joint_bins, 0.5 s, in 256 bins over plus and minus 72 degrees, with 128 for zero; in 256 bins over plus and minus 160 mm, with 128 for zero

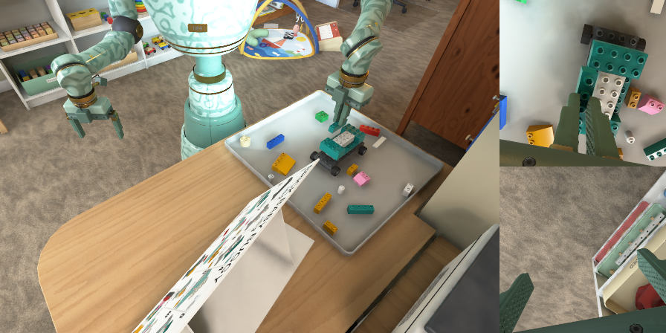R joints 7 -2 11 95 136 122 127, 372 -294 819, 0 0 -100, 0 100 0, 110. L joints 22 60 -34 97 90 -99 5, 389 416 908, 0 0 -100, 74 67 0, 9. Torso joints 443. Base. Camera 1057 169 1440, -67 0 -74, -2 100 1

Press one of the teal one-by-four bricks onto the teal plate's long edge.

128 128 128 128 128 128 128 255 129 126 128 125 127 128 125 0 128 128 128 128
